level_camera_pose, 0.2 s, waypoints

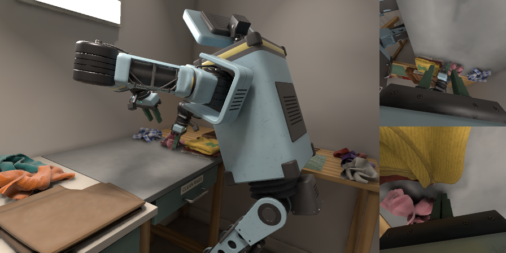R -53 350 1228, -23 97 6, -27 -1 -96, 2. L -134 175 1002, 33 82 47, -82 1 57, 40. Base. Camera 1192, 1 19 98, 100 -7 0
R487588557477597506473499404002 L466544501533582547418501557040 B500500500

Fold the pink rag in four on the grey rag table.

R486586557477597506473500404003 L467544501
